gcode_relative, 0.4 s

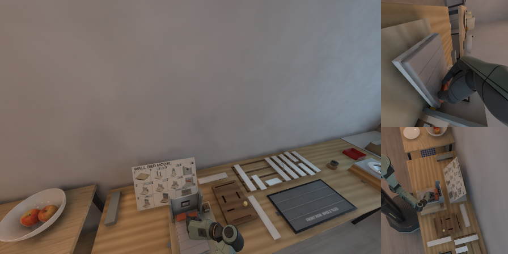R 363 -214 96, 68 -21 -71, 30 96 0, 10, tips 19 35 149, 21 77 150, 8 52 89, -13 48 80. Base. Head -30 33. Camera 107 -44 935, 73 -42 -55, -50 -87 0

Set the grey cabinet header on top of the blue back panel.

G91 G1 X11.7 Y-4.8 Z-0.2 A0.0 B0.0 C0.0 S9.9
